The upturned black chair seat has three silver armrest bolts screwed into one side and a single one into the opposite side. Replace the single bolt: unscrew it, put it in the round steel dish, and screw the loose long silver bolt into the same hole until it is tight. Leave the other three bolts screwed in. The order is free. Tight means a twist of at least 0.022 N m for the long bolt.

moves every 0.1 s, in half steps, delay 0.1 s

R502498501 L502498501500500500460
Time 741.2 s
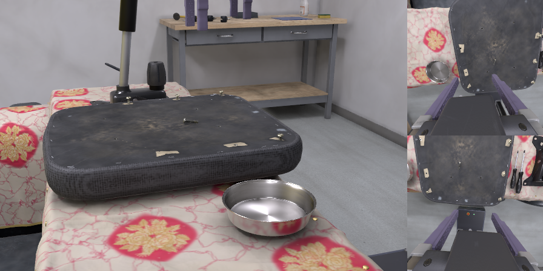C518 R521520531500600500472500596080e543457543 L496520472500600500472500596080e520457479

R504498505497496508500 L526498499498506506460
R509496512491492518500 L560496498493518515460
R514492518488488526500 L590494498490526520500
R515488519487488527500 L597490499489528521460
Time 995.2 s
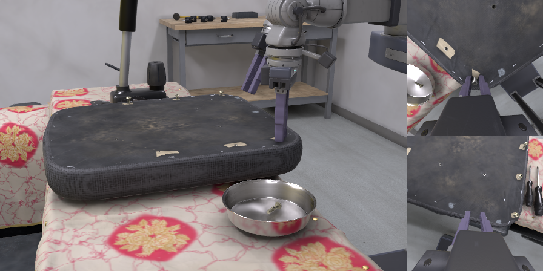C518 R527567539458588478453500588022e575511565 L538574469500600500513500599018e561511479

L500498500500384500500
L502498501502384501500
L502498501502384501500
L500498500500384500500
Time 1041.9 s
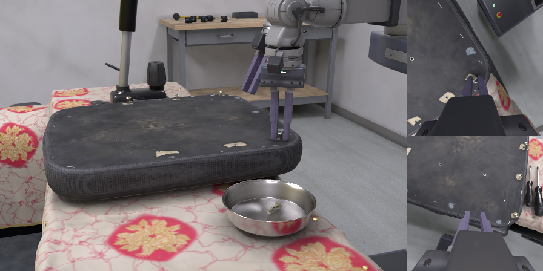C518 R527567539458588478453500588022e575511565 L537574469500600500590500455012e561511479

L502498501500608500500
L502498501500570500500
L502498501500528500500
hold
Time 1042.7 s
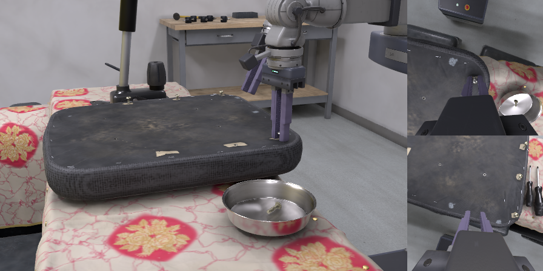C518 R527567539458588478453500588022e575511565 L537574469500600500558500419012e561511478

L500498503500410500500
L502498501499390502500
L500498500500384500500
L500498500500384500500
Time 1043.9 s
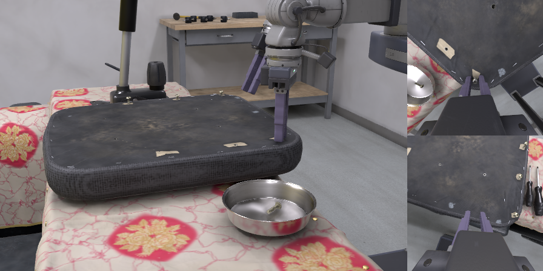C518 R527567539458588478453500588022e575511565 L538574469500600500513500599018e561511479

L502498501500384500500
L499498502500384500500
L499498502500384500500
L500498500502384501500
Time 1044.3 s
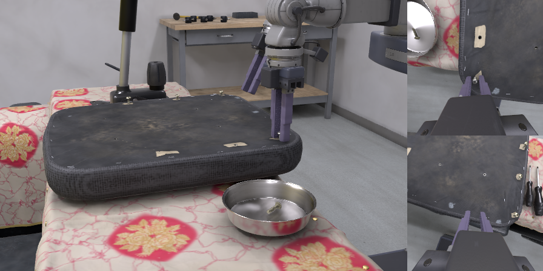C518 R527567539458588478453500588022e575511565 L537574469500600500436500576018e561511479

L502498501500384503500
L502498501500384500500
L502498501500384500500
L500498500500382500500
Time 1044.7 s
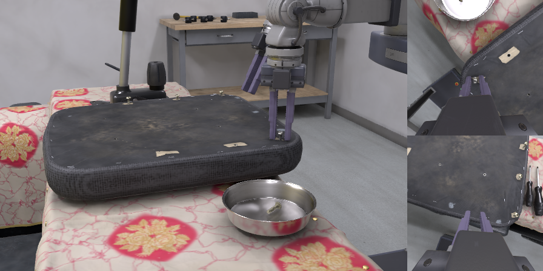C518 R527567539458588478453500588022e575511565 L538574469500600500400500504018e561511479

L500498500500384500500
L500498500500386500500
L500498500500384500500
L500498500500384500500
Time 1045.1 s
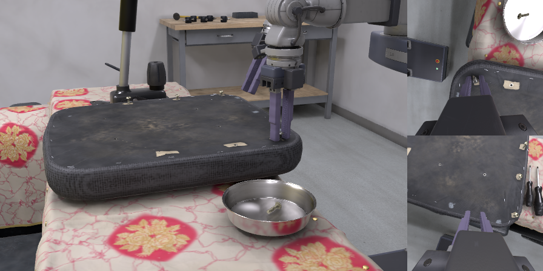C518 R527567539458588478453500588022e575511565 L537574469500600500430500429018e561511479

L502498501500384500500
L502498501499384502500
L500498500499392502500
L500498500500430500500
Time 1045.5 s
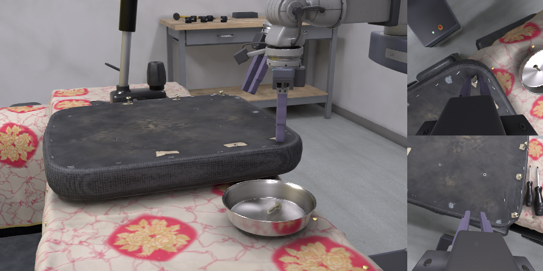C518 R527567539458588478453500588022e575511565 L538574469500600499504499400018e561511479

L500498500500472500500
hold
hold
L502498501500502500492
L502498501500512500500
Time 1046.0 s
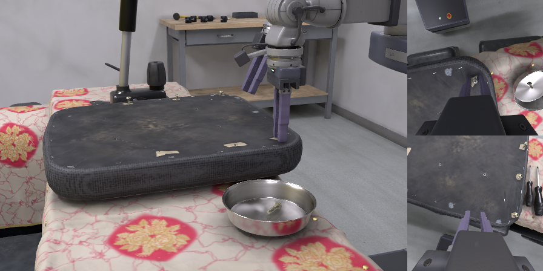C518 R527567539458588478453500588022e575511565 L537574469500600499516499401018e561511479

L500498500500550500500
L500498500500590500500
L499498502500610500500
L499498502500616500497
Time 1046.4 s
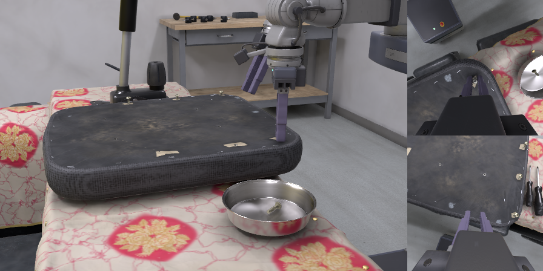C518 R527567539458588478453500588022e575511565 L538574469500600499473499404012e561511479

L499498502500618500497
L502498501500618500500
L502498501500616500500
L502498501500616500500
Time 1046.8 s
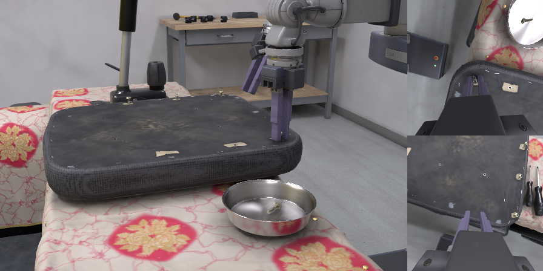C518 R527567539458588478453500588022e575511565 L537574469499600500410499456012e561511479

L500498500500614500500
L500498500500616500500
L500498500498616499500
L500498500498616499500
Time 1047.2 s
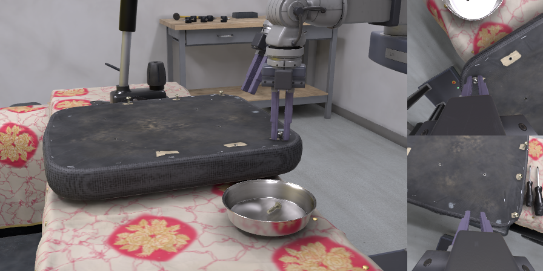C518 R527567539458588478453500588022e575511565 L538574469499600500407499537012e561511479

L500498500500616500500
L500498500500616500500
L500498500500616500500
L499498502500616500500
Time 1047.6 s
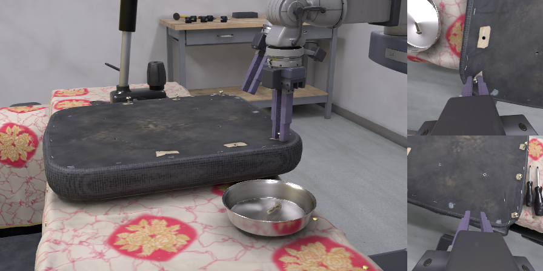C518 R527567539458588478453500588022e575511565 L538574469500600500464500593012e561511478

L499498502500616500500
L499498502499618502500
L499498502499618502500
L499498502499616502500
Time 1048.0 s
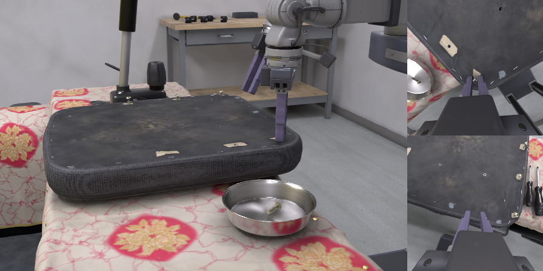C518 R527567539458588478453500588022e575511565 L538574469500600500545500589012e561511478

L500498503500616500500
L500498503500616500500
L500498503500616500500
L500498503500616500500
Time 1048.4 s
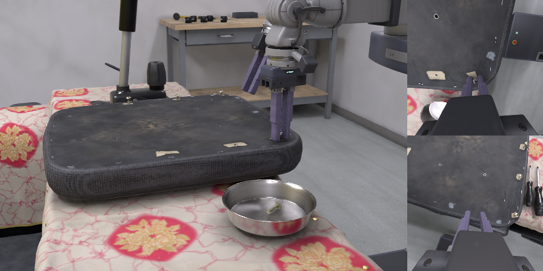C518 R527567539458588478453500588022e575511565 L538574469500600500596500527012e561511478

L500498503500616500500
L502498501499616502500
L502498501499618502500
L502498501500608500500
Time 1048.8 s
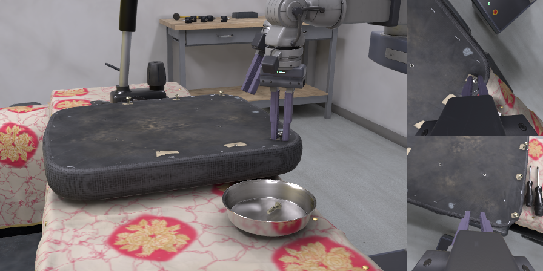C518 R527567539458588478453500588022e575511565 L537574469500600500584500446012e561511479

L500498503500570500500
hold
L502498501500504500500
hold
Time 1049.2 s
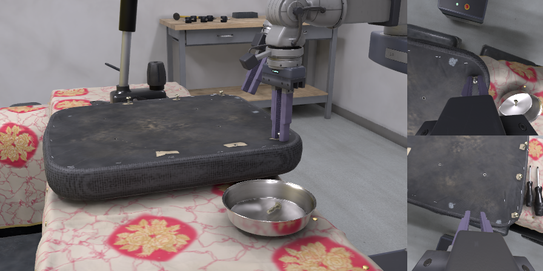C518 R527567539458588478453500588022e575511565 L537574469500600500556500417012e561511479

L502498501500500500506
L502498501500498500500
L502498501500488500500
L502498501500450500500
L500498500500410500500
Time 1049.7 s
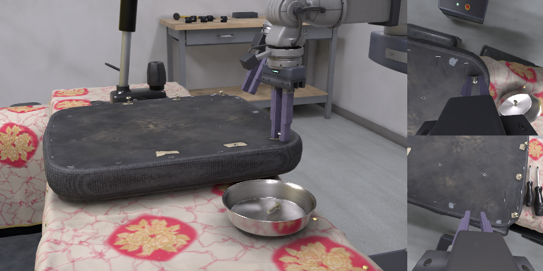C518 R527567539458588478453500588022e575511565 L538574469500600500561500421018e561511479

L500498500500390500500
L500498500500386500500
L500498500500384500500
L500498500500382500500
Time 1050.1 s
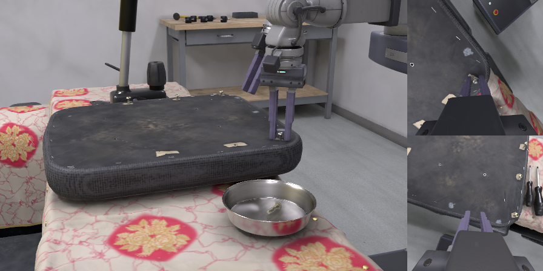C518 R527567539458588478453500588022e575511565 L538574469500600500599500487018e561511479

L502498501500384500500
L502498501500384500500
L499498502500384500500
L499498502500384500500
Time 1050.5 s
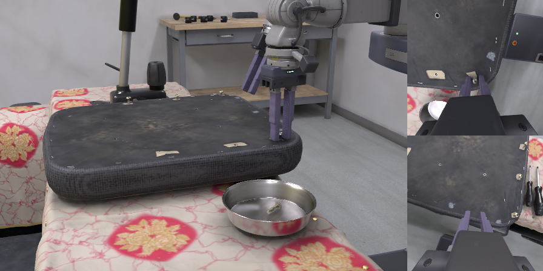C518 R527567539458588478453500588022e575511565 L538574469500600500576500565018e561511479

L500498500500384500500
L500498500500384500500
L500498500500384500500
L502498501500384500500
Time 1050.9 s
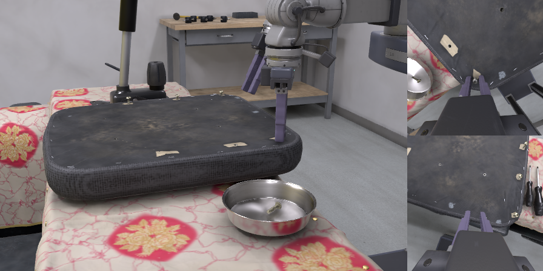C518 R527567539458588478453500588022e575511565 L537574469500600500503500600018e561511479

L502498501500384500500
L500498500500384500500
L500498500500384500500
L500498500499382502500
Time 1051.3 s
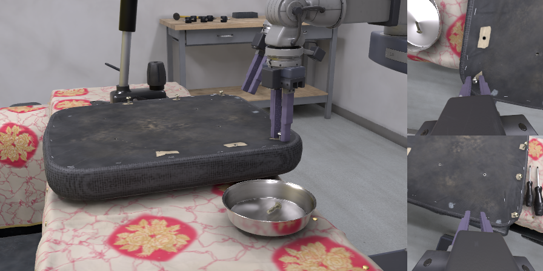C518 R527567539458588478453500588022e575511565 L537574469500600500428500569018e561511479

L502498501499384502500
L502498501502384501500
L500498500502386501500
L500498500500384500500
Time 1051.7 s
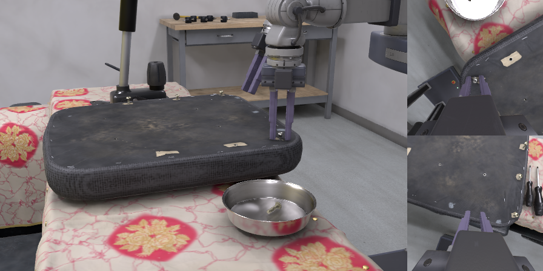C518 R527567539458588478453500588022e575511565 L538574469500600500400500494018e561511478

L500498500500382500500
L502498501500384500500
L500498500500386500500
L500498500500384500500
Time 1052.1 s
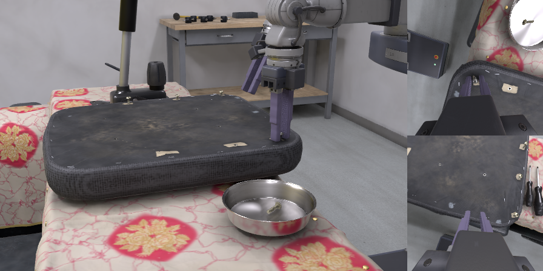C518 R527567539458588478453500588022e575511565 L538574469500600500438500422018e561511479

L500498500500384500500
L502498501500390500500
L502498501499430502500
hold
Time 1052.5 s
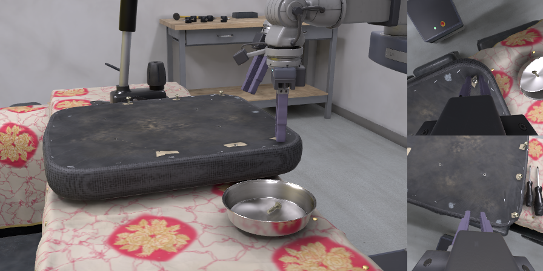C518 R527567539458588478453500588022e575511565 L538574469500600500511500401018e561511479

L499498502500496500500
hold
L500498500500500500492
L502498501500502500500
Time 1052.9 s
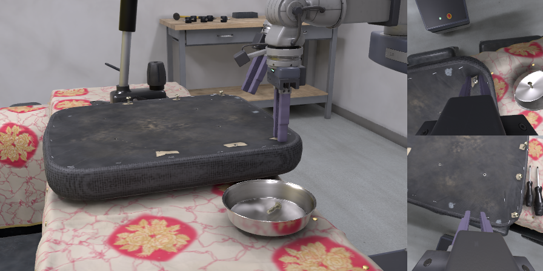C518 R527567539458588478453500588022e575511565 L537574469500600500516500401018e561511479

L502498501500512500500
L500498500500550500500
L500498500500590500500
L500498500500612500500
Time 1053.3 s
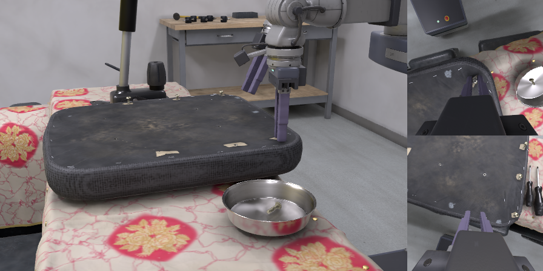C518 R527567539458588478453500588022e575511565 L538574469500600500492500400013e561511479

L500498500500616500497
L500498500500616500497
L502498501500616500497
L502498501500616500497
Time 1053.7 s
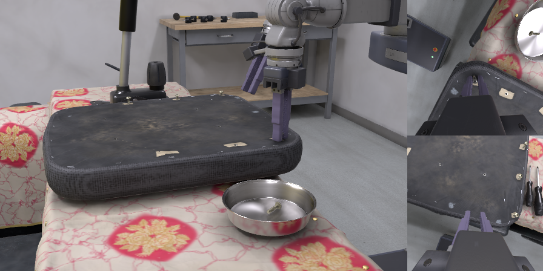C518 R527567539458588478453500588022e575511565 L538574469500600500421500438013e561511478

L502498501500616500497
L500498500500616500497
L500498500500616500497
L500498503500614500505
